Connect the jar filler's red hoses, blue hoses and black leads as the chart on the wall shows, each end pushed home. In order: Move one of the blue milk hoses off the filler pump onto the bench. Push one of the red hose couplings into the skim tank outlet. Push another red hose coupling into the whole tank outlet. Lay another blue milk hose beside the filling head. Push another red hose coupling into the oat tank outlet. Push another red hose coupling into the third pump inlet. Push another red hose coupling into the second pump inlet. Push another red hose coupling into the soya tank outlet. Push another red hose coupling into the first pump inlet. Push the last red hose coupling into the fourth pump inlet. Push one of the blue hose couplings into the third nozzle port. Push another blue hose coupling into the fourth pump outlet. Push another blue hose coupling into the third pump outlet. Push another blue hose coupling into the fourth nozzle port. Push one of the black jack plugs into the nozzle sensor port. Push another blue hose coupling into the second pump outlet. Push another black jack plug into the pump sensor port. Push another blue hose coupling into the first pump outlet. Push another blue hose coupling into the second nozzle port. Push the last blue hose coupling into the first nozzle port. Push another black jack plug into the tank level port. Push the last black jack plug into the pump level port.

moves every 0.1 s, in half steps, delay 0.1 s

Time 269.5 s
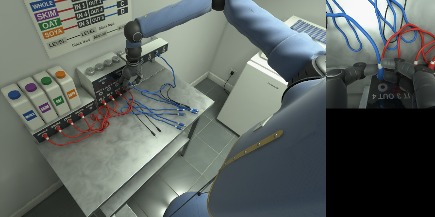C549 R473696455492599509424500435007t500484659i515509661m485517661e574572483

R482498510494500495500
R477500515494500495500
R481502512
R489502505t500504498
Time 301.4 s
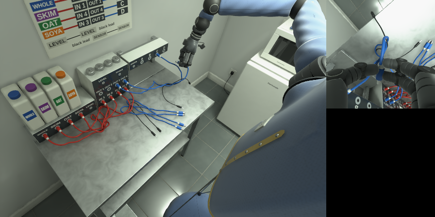C549 R546674490475597493504494400006t500485658i515513659m485514660e674574486

R481486556496572495500
R476488558496570493500
R469502555495554489500
R459516552491532484500
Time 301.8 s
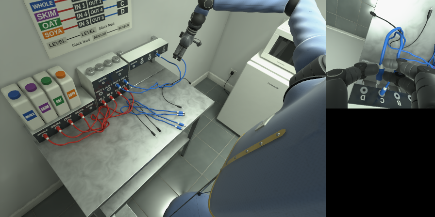C549 R541672504478598503451492413006t500485658i515513659m485514660e666571488

R459524544490514482500
R464524532491504484500m500491496e404486514
R477516520495500489500t500509495i500494497m500492497e431484508
R490502507e470490503
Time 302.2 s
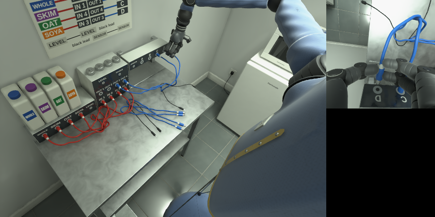C549 R533677514490600498437492422006t500485658i515513659m485514660e645569492

Rt500508496
hold
hold
hold
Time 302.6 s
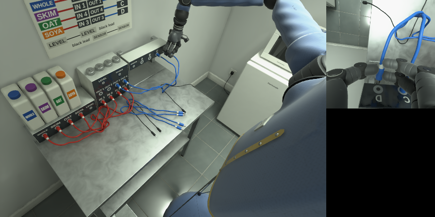C549 R532678515492600497438493422006t500485659i515513660m485514660e642567492

R490498503499498498500
R485498507e467490502
R483496507499498498500e469484501
R485496507499498498500e469488501
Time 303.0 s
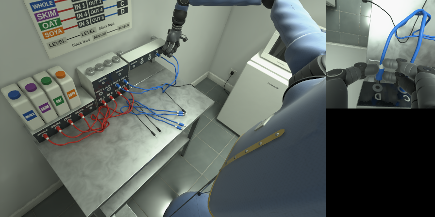C549 R530678516493600497438493422006t500485659i515513660m485514660e638566493

R485500507e469492501
R487502506500500500500
R494500506
R497498503
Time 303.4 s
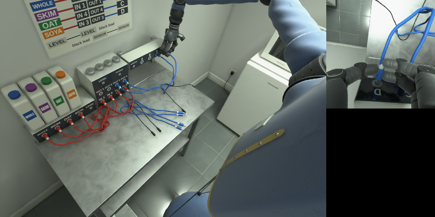C549 R527679519494600496439493421006t500485659i515513660m485514660e633564493

hold
R498496499t500510495i500493497m500492496
Rt500511493i500492496m500491495
Rt500512493i500491496m500490495
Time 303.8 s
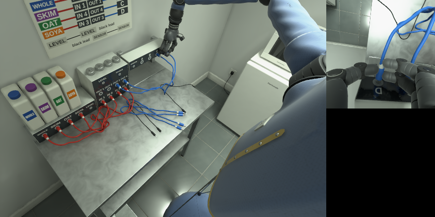C549 R527679519494600496439493421006t500485659i515513660m485514660e633564493

hold
Rt500513492i500490495m500488494
R494496502t500515491i500489494
R490496507m500487494
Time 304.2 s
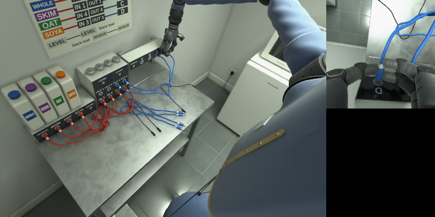C549 R526679519494600496439493421006t500485659i515513660m485514660e633564493

R486496508
R485496511m500487493
R485496511i500488493
hold
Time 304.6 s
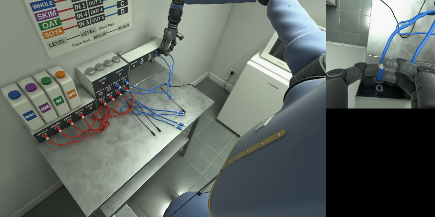C549 R525679521494600496438493421006t500486659i515513660m485514660e630564493

hold
R496496499
R499498496t500510493i500493495m500491495
Rt500500497i500501498m500500498
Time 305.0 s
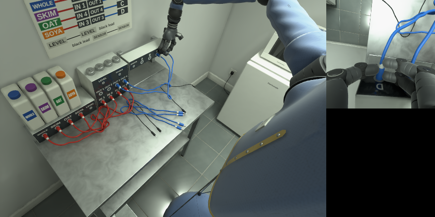C549 R525679521494600496438493421006t500485659i515513660m485514660e630564493

Rt500492500i500508500m500507500
Rt500491500i500510500m500508500
Rt500491501i500509501m500509501
Rt500496500i500504500m500504500
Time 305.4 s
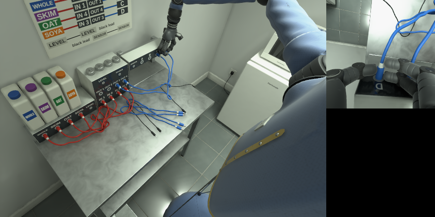C549 R524679521494600496439493421017t500480658i515518660m485519660e630564493

R505490494t500499500i500501500m500501500
R510474491t500501500
R516458485500498500500
R531454465500490500500
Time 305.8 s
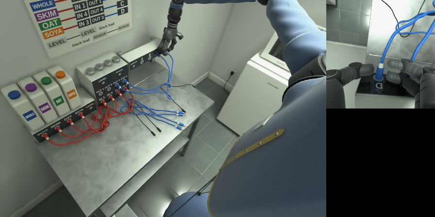C549 R525677521494600496439493421024t500476658i515523660m485523660e632563493

R544462445500478500500
R538484432499456498500e532492496
R526508427501434498500e508492498
R517518426501424498500
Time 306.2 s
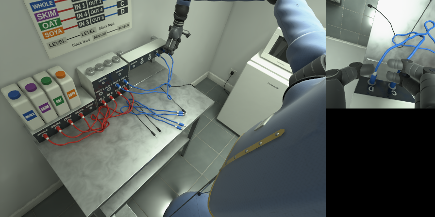C549 R533670511494600496454493411024t500476658i515523660m485522660e641561492

R519520425501422498500
R520518427501424498500
R520518427501424498500e498500501
R519518425502424499500e500500500
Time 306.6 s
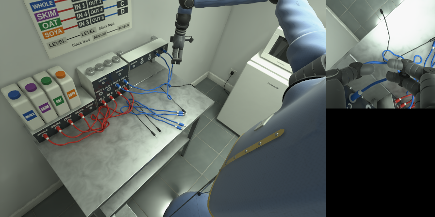C549 R537675495499600495511496401024t500476658i515523660m485522660e643561492

R520520427502424499500
R520524427502424499500e498504501
R520526427500424500500e498500501
R520530427500424500500
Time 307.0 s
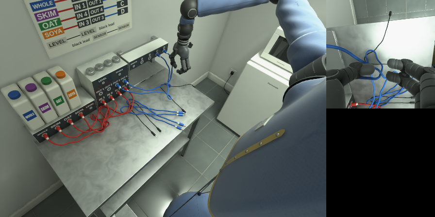C549 R541680479501600497564497424024t500476658i515523660m485522660e642561492

R520534427500424500500
R520538427501424502500
R520540427501424502500e490514503
R520544427501424502500e484514503
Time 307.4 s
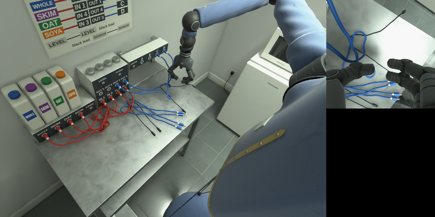C549 R546688464502600499596497472024t500476658i515523660m485522660e640563492

R520546427501426502500e482518503
R520548427501426502500
R520548429501426502500
R518544436501434502500
